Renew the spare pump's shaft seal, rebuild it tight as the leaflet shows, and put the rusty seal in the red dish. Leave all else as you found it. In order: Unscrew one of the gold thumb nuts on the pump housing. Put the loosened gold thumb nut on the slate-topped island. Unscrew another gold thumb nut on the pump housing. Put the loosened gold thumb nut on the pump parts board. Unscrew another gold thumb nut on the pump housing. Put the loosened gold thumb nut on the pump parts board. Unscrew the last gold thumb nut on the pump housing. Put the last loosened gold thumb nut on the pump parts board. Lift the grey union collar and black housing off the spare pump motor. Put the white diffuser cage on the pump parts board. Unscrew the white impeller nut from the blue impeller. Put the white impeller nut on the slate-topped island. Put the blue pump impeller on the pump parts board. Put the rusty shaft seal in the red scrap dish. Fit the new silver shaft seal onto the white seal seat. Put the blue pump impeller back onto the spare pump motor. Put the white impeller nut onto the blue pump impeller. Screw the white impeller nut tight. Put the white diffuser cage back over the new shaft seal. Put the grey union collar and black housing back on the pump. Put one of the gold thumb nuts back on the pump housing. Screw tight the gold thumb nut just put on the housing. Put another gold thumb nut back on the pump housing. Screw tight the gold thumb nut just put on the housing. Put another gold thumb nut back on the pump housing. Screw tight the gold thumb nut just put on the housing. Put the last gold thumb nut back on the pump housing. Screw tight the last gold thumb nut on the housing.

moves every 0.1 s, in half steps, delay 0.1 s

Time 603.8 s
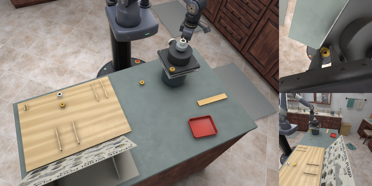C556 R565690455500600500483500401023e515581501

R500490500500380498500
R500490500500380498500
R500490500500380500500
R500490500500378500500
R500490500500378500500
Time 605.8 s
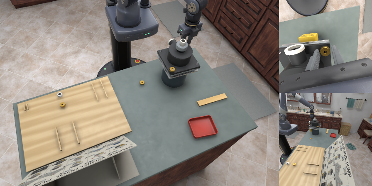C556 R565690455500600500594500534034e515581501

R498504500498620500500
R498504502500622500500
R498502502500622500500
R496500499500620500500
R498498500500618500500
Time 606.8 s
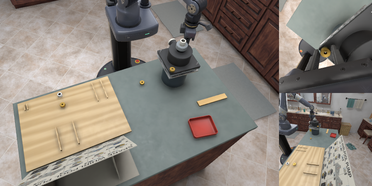C556 R565691455500600500468500405034e516581501

R498498500498620500500
R498498502500620498500
R498498502500618498500
R498500500500622500500
R498500500500620500500
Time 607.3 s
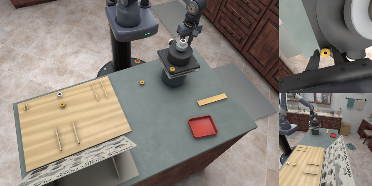C556 R565691455500600500403500476034e515581501

R498498502500620500500
R498498502500618500500
R498498500498620500500
R498500500498620500500
R498498502500618498500
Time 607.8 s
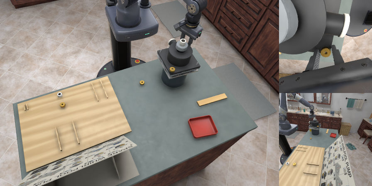C556 R565691454500600500446500584034e516581501

R498498502500622498500
R498498500500622500500
R498500500500618500500
R498500500500592500466
R498498502500546500500
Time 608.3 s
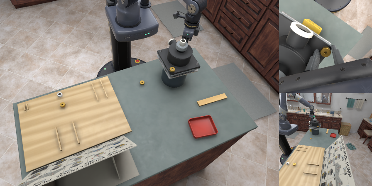C556 R565691454500600500546500589029e515581501

hold
hold
R498496500498472500500
R498494500498424500500
R498492500500390500500
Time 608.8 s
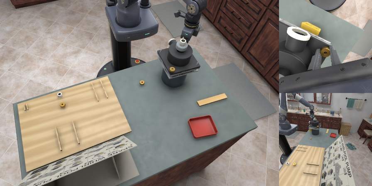C556 R565691455500600500528500596025e515581501

R498490500500380500500
R498488500500382500500
R498488500500382500500
R498488500500380500500
R498488500500380500500
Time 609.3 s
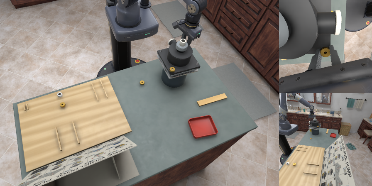C556 R565691455500600500434500575025e515581501

R498488500500378500500
R498488500500380500500
R498488500500380500500
R498488500500380500500
R498488500500380500500
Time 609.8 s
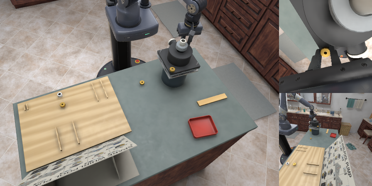C556 R565691455500600500404500473025e515581501

R498490500500380500500
R498490500500380500500
R498490500500378500500
R498490500500380500500
R498490500500380500500
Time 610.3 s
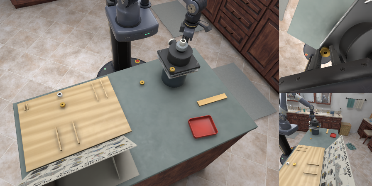C556 R565691455500600500483500401025e515581501

R498490500500380500500
R498490500500380500500
R498490500500382500500
R498490500500382500500
R498490500500380500500
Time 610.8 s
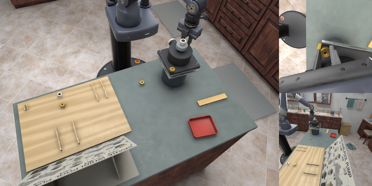C556 R565690454500600500587500452025e515581501

R498490500500380500500
R498490502500378500500
R498490502500378500500
R498490502500408500500
R498490500500454500500
